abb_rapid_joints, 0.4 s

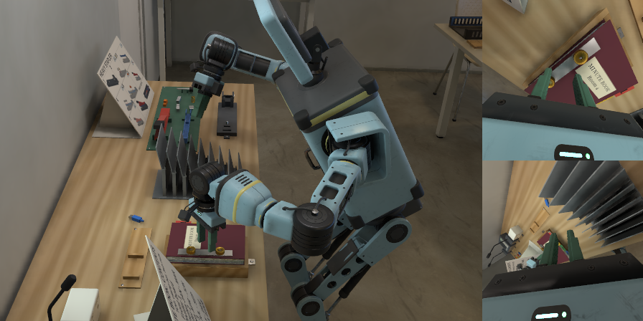R joints 123 42 -64 125 87 -89 -55, 457 -103 1066, 38 33 -86, -56 -66 -50, 18. L joints 107 61 -77 112 -95 94 -103, 474 314 880, 0 0 -100, 45 -89 0, 40. Torso joints 369. Base. Camera 633 1624 1916, -16 -85 -51, -99 16 4
T_ROB_R: MoveAbsJ [122.7,41.7,-64.3,125.1,87.0,-89.2,-54.8], vmax, fine, tool0;
T_ROB_R: g_MoveTo 17.8;
T_ROB_L: MoveAbsJ [107.4,61.2,-76.9,112.0,-94.6,94.2,-103.2], vmax, fine, tool0;
T_ROB_L: g_MoveTo 40.2;
Set_torso [369.4];
Set_base [0.0,0.0,0.0];

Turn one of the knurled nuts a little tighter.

T_ROB_L: MoveAbsJ [104.1,66.4,-76.6,119.1,-95.4,91.9,-84.4], vmax, fine, tool0;
Set_base [0.1,0.0,0.0];
